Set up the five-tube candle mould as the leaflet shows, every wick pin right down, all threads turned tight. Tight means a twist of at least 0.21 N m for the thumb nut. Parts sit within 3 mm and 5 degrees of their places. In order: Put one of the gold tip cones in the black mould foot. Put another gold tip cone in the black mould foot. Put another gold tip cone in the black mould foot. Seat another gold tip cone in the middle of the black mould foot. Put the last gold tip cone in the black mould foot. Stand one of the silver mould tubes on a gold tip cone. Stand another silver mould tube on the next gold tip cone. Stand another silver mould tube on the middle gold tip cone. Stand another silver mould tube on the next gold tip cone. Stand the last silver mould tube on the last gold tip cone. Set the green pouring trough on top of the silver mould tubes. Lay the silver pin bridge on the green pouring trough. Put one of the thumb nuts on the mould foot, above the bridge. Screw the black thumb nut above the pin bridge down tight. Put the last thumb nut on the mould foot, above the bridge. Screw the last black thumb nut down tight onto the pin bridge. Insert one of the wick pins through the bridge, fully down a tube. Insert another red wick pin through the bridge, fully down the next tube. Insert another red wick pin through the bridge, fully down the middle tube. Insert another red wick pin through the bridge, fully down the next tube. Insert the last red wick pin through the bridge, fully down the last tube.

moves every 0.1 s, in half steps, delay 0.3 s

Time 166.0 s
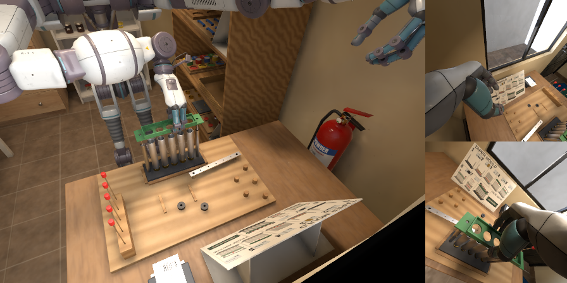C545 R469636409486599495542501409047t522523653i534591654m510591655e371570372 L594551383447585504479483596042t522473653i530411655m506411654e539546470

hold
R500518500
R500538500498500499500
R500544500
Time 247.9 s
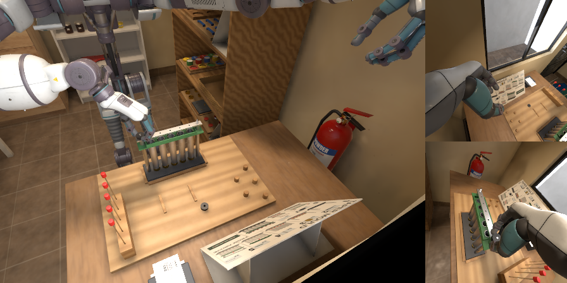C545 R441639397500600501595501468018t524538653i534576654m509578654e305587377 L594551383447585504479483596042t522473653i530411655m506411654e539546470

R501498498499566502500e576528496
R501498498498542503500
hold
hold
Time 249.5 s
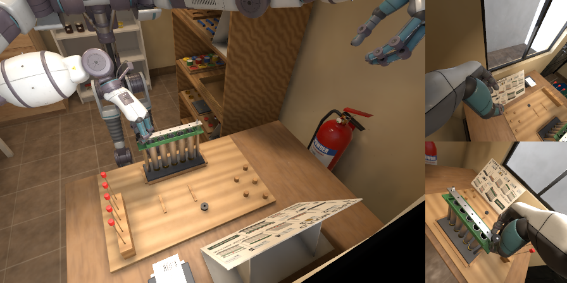C545 R441639397499600499579500439023t523535654i534578654m508580655e314593376 L594551383447585504479483596042t522473653i530411655m506411654e539545470

R498502499503422500500i500502500e492444491
R500502500503426500500t500501500
R500502503504426501500
R499502504504426501500i501498500
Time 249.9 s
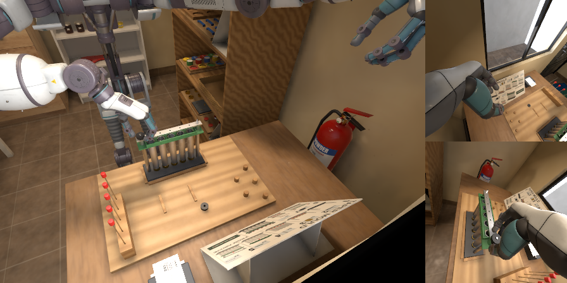C545 R441639397499600498600501497034t522530653i533586654m509585655e304583376 L594551383447585504479483596042t522473653i530411655m506411654e539546470

R497502500503426502500e542520492
R498502499502432501500t500503500i500501500m500496500
R500502500502446501500t500504500m500495500
R500500500500466503500t500504500m500496500
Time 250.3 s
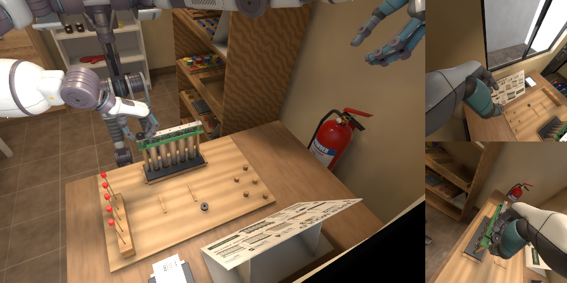C545 R441639397501600499588500548033t522531653i534586654m509585655e307578374 L594551383447585504479483596042t522473653i530411655m506411654e539545470

Rt500504500m500495500
R500500500500506503500t500501500i500499500m501500500
R500500500502522501500t500506498i500496499m500498499
R500500500500540500500t501513496i499493498m500495497
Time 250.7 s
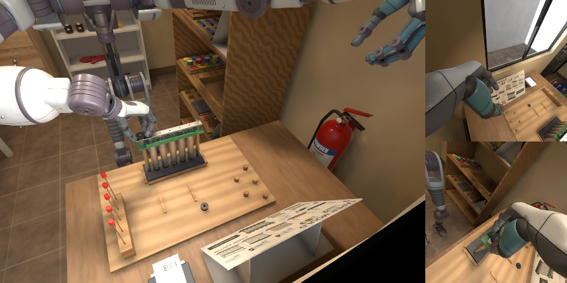C545 R441639397501600500567500574028t522534653i533587654m509580654e315582373 L594551383447585504479482596042t522473653i530411655m506411654e539545470

R500500500500560500500t501517495i499492498m499493497
R500500500500574500500
R502498501500576497500m499492498
R502498501500574497500i500498500e469512511
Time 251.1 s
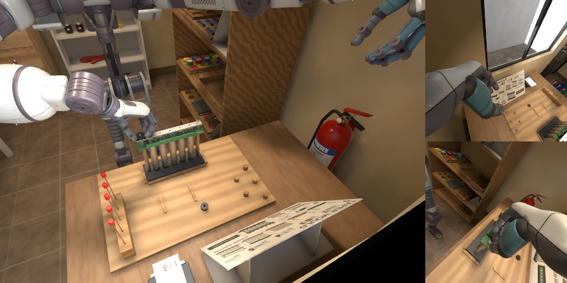C545 R441639397500600500581501559023t522537652i533581653m509579654e312581373 L594551383447585504479483596042t522473653i530411655m506411654e539545470

R502498501498572499500t502515496m500491497
R502500501498574499500i500497500m500490497
R503498500498576499500
R503498500498582499500
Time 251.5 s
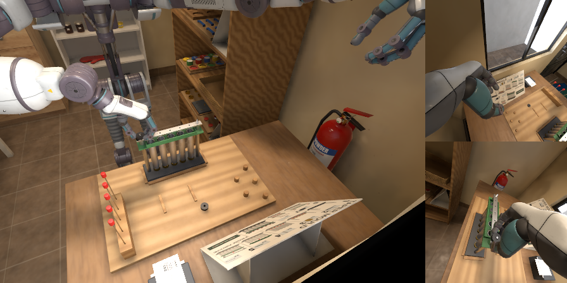C545 R441639397499600501600501508021t521538652i533579653m509579654e304581375 L594551383447585504479483596042t522473653i530411655m506411654e539545470

R504498501498586499500e550540498
R503498500498590499500t501516496i500497499m499489496
R503498500497590500500
R502498501496574502500e586534493
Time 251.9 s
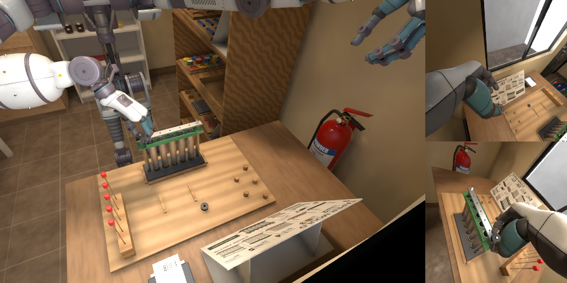C545 R441639397500600501588501452020t522538652i533578653m509579654e306588376 L594551383447585504479483596042t522473653i530411655m506411654e539546470

R503498502496552502500t505517495i499497499
R503496500498528503500
hold
R500498500499502502500
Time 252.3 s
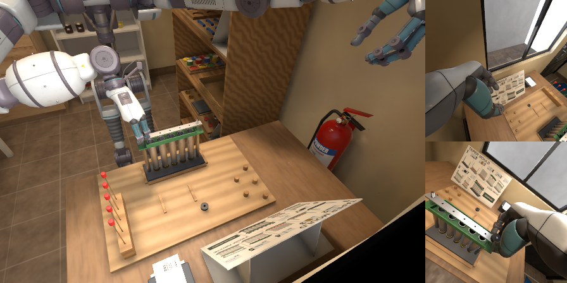C545 R441639397501600501548500412019t519538652i534577653m509577654e320597376 L594551383447585504479483596042t522473653i530411655m506411654e539545470

Rt507517495
Rt506513497m500492497
R503498500t502505499i500499500m500497499
R503498500500496500500t499500500i500500499m499500500
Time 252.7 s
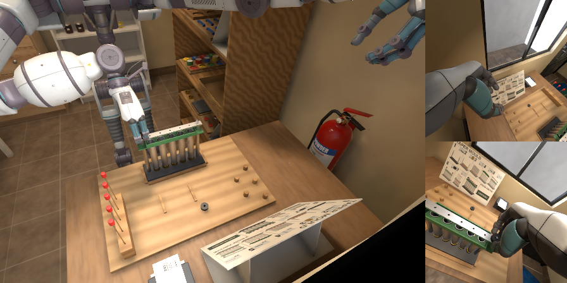C545 R441639397501600500541500409019t519538652i533578653m509578654e325598376 L594551383447585504479483596042t522473653i530411655m506411654e539545470

R501498498500484500500t500499500i500501500m500501500
R500498500500472500500
R500500500502450501500t501500500i500502501m500501500e446470499
R500500500502428501500t500499499i500503500m500503499
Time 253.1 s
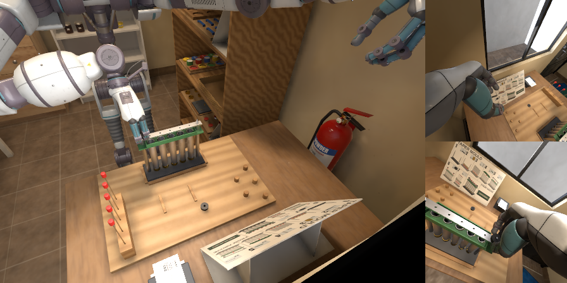C545 R441639397500600500543500410021t518536653i534578653m508578655e325598376 L594551383447585504479483596042t522473653i530411655m506411654e539545470

R498500499500416500500t500498499m500504499
R497500498501416498500t502500500i500503501m501499500e430458506
R497500498501432498500t502499501i500498502m501493501
R498500496501452498500i500494502m500489501
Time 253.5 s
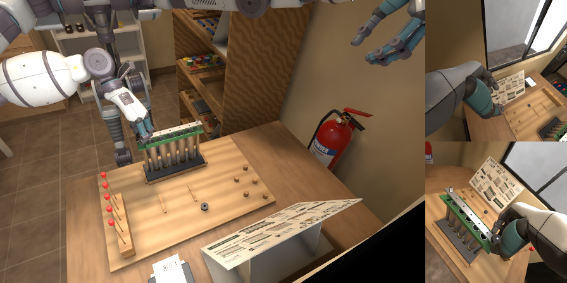C545 R441639397499600500576501435026t520534653i533580653m508581654e315593375 L594551383447585504479483596042t522473653i530411655m506411654e539546470

R500502500503474500500i500490501m500499500
Rt501507499i500499499m500497498
R499502502503500500500t502521494i499495496m499492495
R496502502501504498500t504534488i498489494m499485493
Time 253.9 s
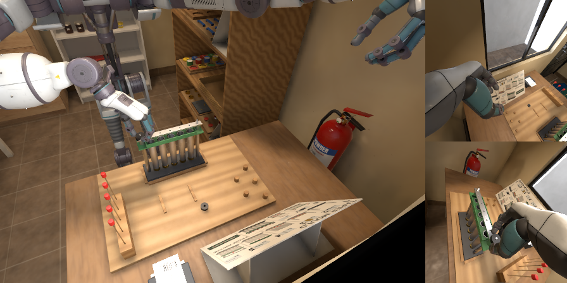C545 R441639396500600498597500474024t521533653i534578655m509576656e305585376 L594551383447585504479483596042t522473653i530411655m506411654e539546470

R499500502501516498500t504536486i498486494m499483492
R502498501500530500500i498485495m499482492
R502498501500552500500m499481491e528518496
R503498500500572500500
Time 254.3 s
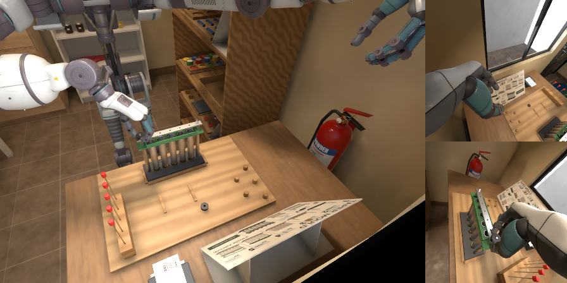C545 R441639397500600500596500473018t521538652i534576653m509576654e304585376 L594551383447585504479483596042t522473653i530411655m506411654e539546470

R503498500500584500500
R501498498500586500500e583538493
R500498500499570502500t510534487
R500498500497550500500
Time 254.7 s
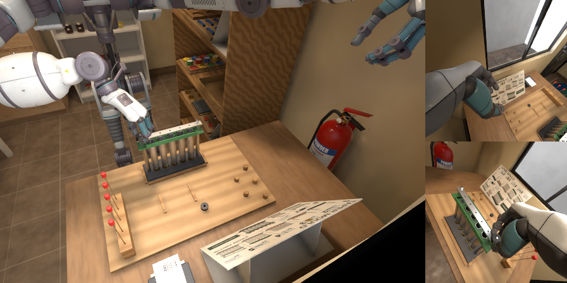C545 R441639397500600501578500437017t517538652i534574653m509576654e309590376 L594551383447585504479483596042t522473653i530411655m506411654e539546470

R498498499497528500500t513534487m498479490
R498498499499512502500
Rt516534487i497489496
hold
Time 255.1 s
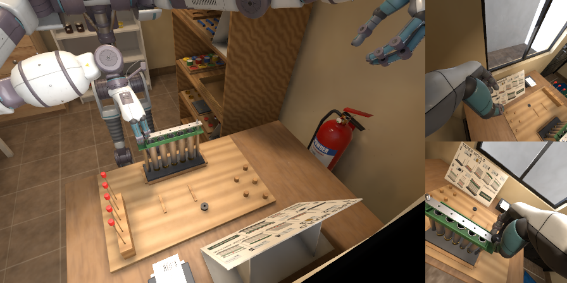C545 R441639397501600500543500410016t514539652i534573653m509577654e323597375 L594551383447585504479483596042t522473653i530411655m506411654e539546470

Rt513527491i497491497m500483493
Rt504511498i499496499m500494498
Rt499500500i500499500m500501500
R498498499t499500500i500500499
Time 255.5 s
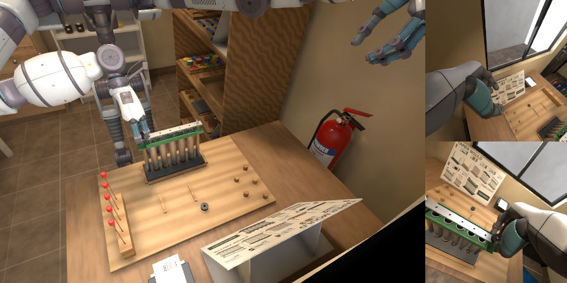C545 R441639397501600500542500409016t515539652i535573653m507577654e325598375 L594551383447585504479483596042t522473653i530411655m506411654e539546470

Rt500500499i500501499
Rt501500499m500500499
Rt501498499i500503500m500502499
Rt503494501i500507501m500506500
Rt506494501i499509501m501506500
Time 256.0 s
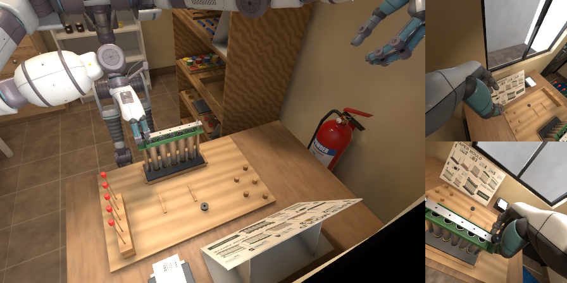C545 R441639397500600500541500409020t513536652i535575653m507579655e325598375 L594551383447585504479483596042t522473653i530411655m506411654e539546470

Rt506496501i499508501
Rt504499501i499503501m501501500
Rt502501501
R500500500500496500500
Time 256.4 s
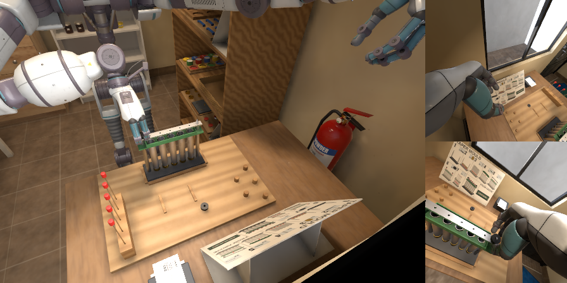C545 R441639397500600500541500409031t516532652i535582654m508584654e325598375 L594551383447585504479483596042t522473653i530411655m506411654e539546470

R500500500500484500500t501501500
R500500500500472500500
R497500500500452500500e446472501
R497500500500434500500
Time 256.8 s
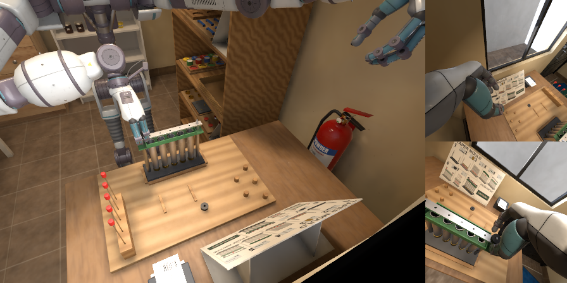C545 R441639397500600500542500409033t520531653i534585655m509585654e325598375 L594551383447585504479483596042t522473653i530411655m506411654e539546470

R497498498500426500500
R497500498501426498500t500501500i500498500m500499500
R498500499501438498500t500504500i500495500m500496500e449466504
R500500500503454500500t500508500i500499500m500492500
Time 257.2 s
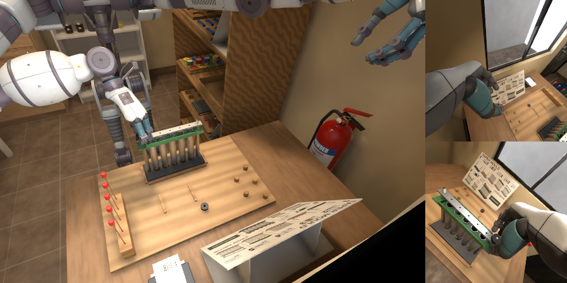C545 R441639397499600499569500428033t521531653i534585655m509585654e315592375 L594551383447585504479483596042t522473653i530411655m506411654e539545470

R500500503503474500500t500510500m500490500
Rt501500500i500496499m500497500
Rt501507498i500491498m500500499
R502500507503502500500t502519493i499484496m500496496
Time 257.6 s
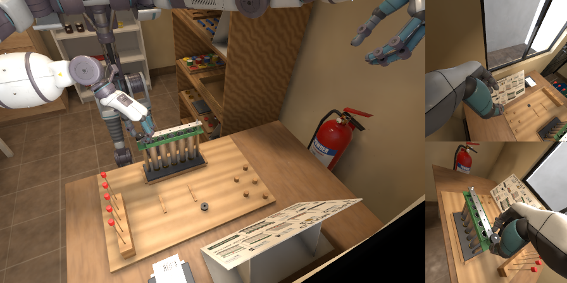C545 R441639396499600499593500464029t521534653i533586656m509581654e306586376 L594551382447585504479483596042t522473653i530411655m506411654e539545470

R502500507501512498500t503533488i498477494m499489494
R501500506501526498500t504536486i498476493m499488494
R502498507501546498500i498476493m499488495
R507498508503564500500t505534486e552528495
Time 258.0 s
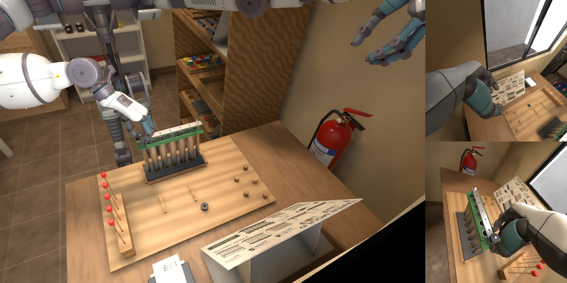C545 R441639396500600499594500467025t521536653i533587655m509576653e305586376 L594551383447585504479483596042t522473653i530411655m506411654e539545470

R510498507500572500500t506533486i499479493m500492497e572530492
R508498506499574502500t510533487i498481494m500491497e582532492
R506496505500562500500e575530494
R506496502500548500500t517533487i496484495m500488495e564522496
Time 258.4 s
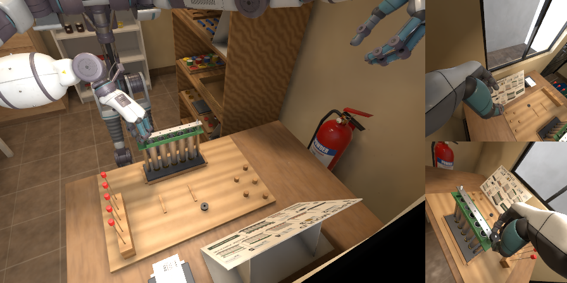C545 R440639396501600501579500439015t517541652i533580654m508572651e309591376 L593551382447585504479483596042t522473653i530411655m506411654e539545470

R505498504499528502500t520533487
R505496504
Rt522534486m499486494
R505498504500502500500
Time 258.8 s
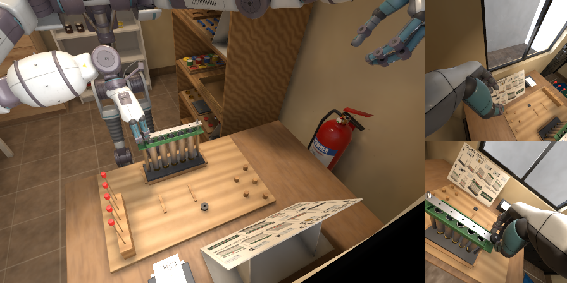C545 R441639396501600501545500411014t509541651i535577654m508574652e322596375 L594552383447585504479482596042t522473653i530411655m506411654e539546470

Rt517528491i497488496m499489496
Rt507511498i499495499m500496499
Rt500499500i501500500m501500500
Ri500501500m500501500
Rt501500500
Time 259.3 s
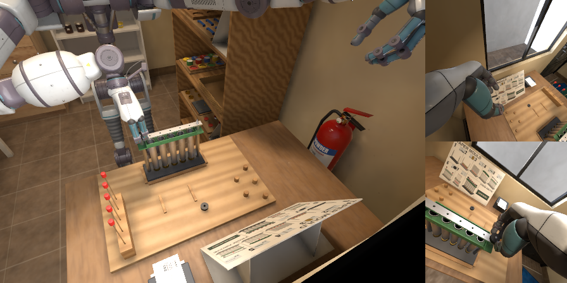C545 R440639396500600500542500409014t510541651i534577654m509574652e324597375 L594551383447585504479483596042t522473653i530411655m506411654e539546470

Rt502500500i499501500m500501500
Rt502498500i500503500m500502500
Rt505493500i500507499m500507500
Rt510491501i500507500m500510501
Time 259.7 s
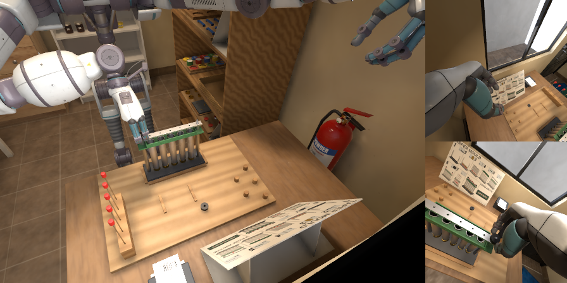C545 R441639396500600500541500409018t508539651i534579655m509576653e325597375 L594551383447585504479483596042t522473653i530411655m506411654e539546470

Rt509493502i500504500m500510501
R500498500t507498501m500503501
R500488500t503500501m500499501
R500476500500498500500
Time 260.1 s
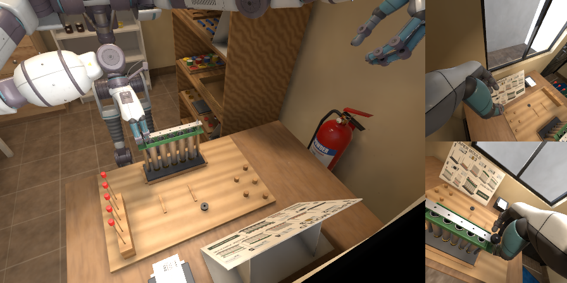C545 R441639397500600500541500409033t516531652i534585654m509585653e325597375 L594551383447585504479483596042t522473653i530411655m506411654e539546470

R498478499500488500500
R498490496502478501500t501501500
R496498492502470501500
R492500484502466501500t501498500i499501500m500502500e448476503
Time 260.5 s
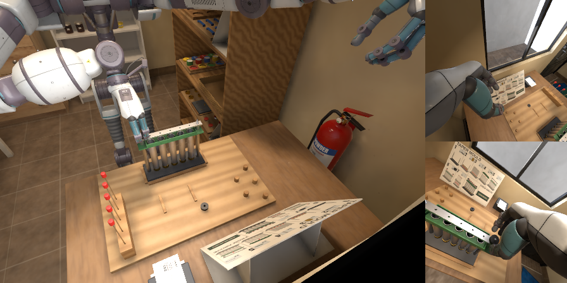C545 R441636397500600500542500409035t520530653i534586654m509586654e325596375 L594551383447585504479483596042t522473653i530411655m506411654e539546470

R488506473503468500500t501496500i499503500m500504500e441476505
R485514461501474498500t500496500
R480530447501484498500
R480540437501492498500
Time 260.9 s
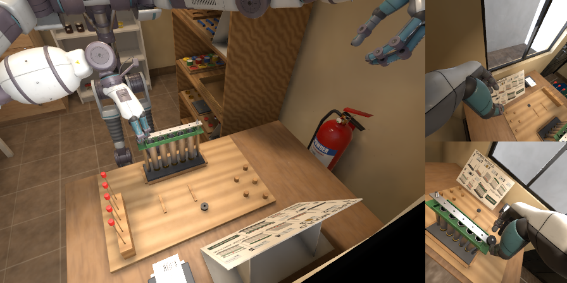C545 R440635395499600501561501421036t521530653i534586654m509586655e318592375 L594551383447585504479483596042t522473653i530411655m506411654e539546470

R489560439501486498500
R499578449500476500500
R508582460500468500500e484512511
R513580473502466501500e495508506
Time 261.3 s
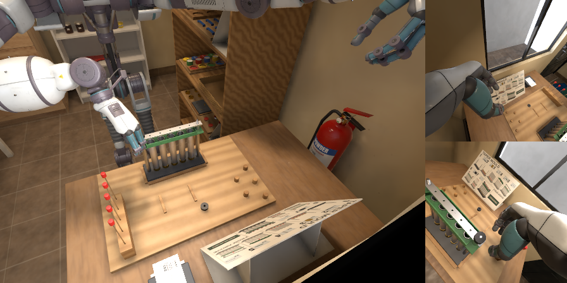C545 R437642383499600501570502428042t521527653i533589654m509589655e307591377 L594551383447585504479483596042t522473653i530411655m506411654e539546470

R519574482502464501500e505510504
R521572489500464500500e513514500
R526566489501464498500e521510496
R530562488502464501500
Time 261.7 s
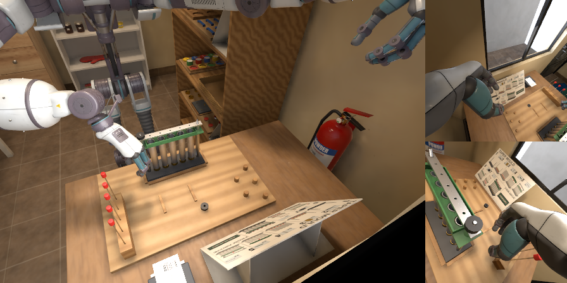C545 R439659376497600502584503447042t521527653i533589654m509589655e303593379 L594551383447585504479483596042t522473653i530411655m506411654e539545470

R537550485500464500500
R542544484500464500500
R551536483502464501500
R560526481502464501500
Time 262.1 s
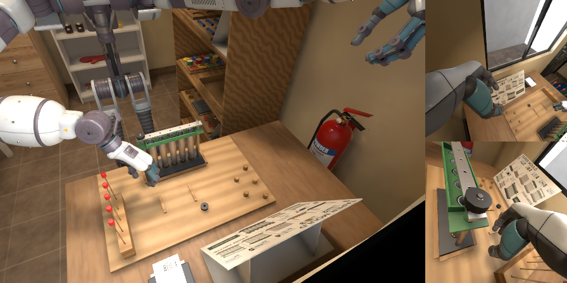C545 R444672373496600502596504471042t521526653i533589654m509589655e308595378 L594551383447585504479483596042t522473653i530411655m506411654e539545470

R567514478500464503500
R573504478499464502500
R582492475499464502500
R591484474499466502500
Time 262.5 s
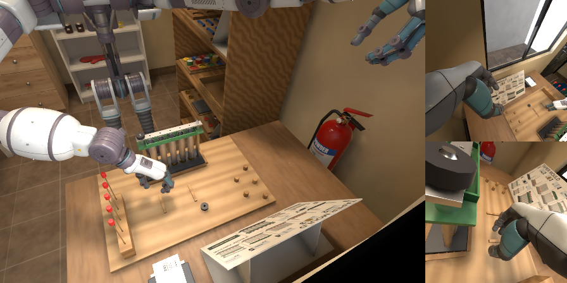C545 R455679369495600501600505497042t521526653i533589654m509589655e321595375 L594551383447585504479483596042t522473653i530411655m506411654e539545470

R597476471499466502500
R597478471499468502500e624496509
R599486470499468502500
R596496470499468502500
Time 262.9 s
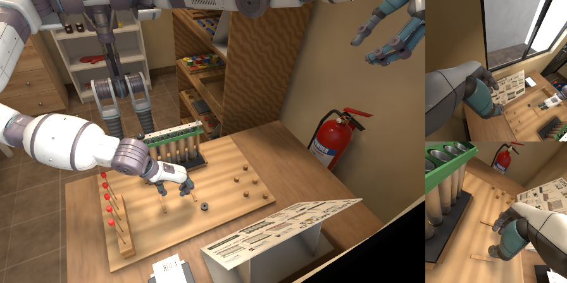C545 R473677364493600499597507523042t521526653i533589654m509589655e342595374 L594551383447585504479483596042t522473653i530411655m506411654e539545470

R581516476497474500500
R561534483497482500500
R533546490496488502500
R515544494
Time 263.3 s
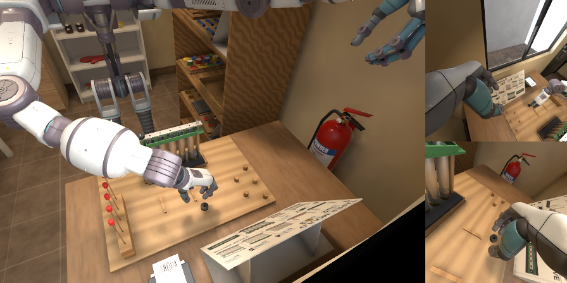C545 R494675357493600498589507546042t521526653i533589654m509589655e370596378 L594551383447585504479483596042t522473653i530411655m506411654e539546470

R504528495
hold
hold
hold
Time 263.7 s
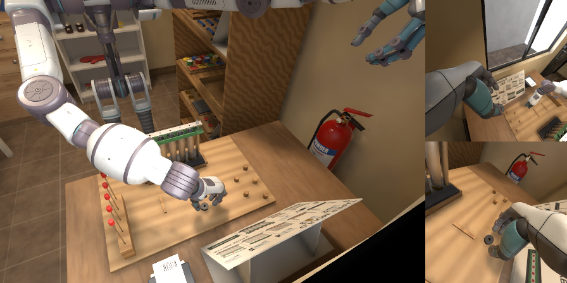C545 R501684355493600496585508552042t521526653i533589654m509589655e387600386 L594551383447585504479483596042t522473653i530411655m506411654e539546470

R494514511
R491526518501498498500t500503500i500499500m500498500
R491534516t500506500i500496500m500495500e493514502
R496530505500500500500m500495500e504508505
